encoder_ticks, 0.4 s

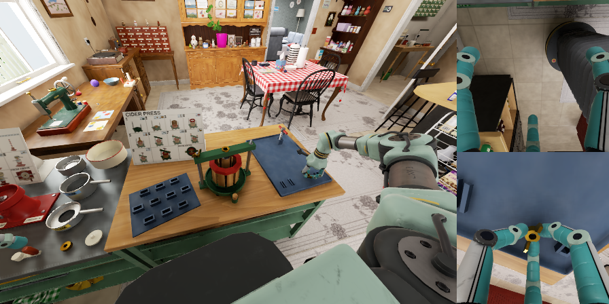R joints 76 69 -112 61 -93 66 -116, 418 -609 30, 0 0 -100, -6 -100 0, 16, tips 0 -16 146, 13 8 145, -13 9 146. L joints 102 78 -68 132 -125 149 -70, 293 382 364, 0 0 -100, 35 -93 0, 142, tips 0 82 147, 71 -41 147, -71 -41 147. Torso joints 430. Base. Head -22 43. Camera 102 -11 673, 68 -28 -68, -37 -93 1
2909,2833,770,2741,989,2800,723,16,0,-16,146,13,8,145,-13,9,146,3209,2933,1271,3555,621,3739,1253,142,0,82,147,71,-41,147,-71,-41,147,430,0,0,2048,1802,2539

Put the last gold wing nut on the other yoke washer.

3132,2869,706,2929,848,2959,831,1,0,-6,142,5,2,140,-3,1,141,3213,2933,1270,3552,619,3745,1247,142,0,82,147,71,-41,147,-71,-41,147,429,0,0,2048,1803,2539
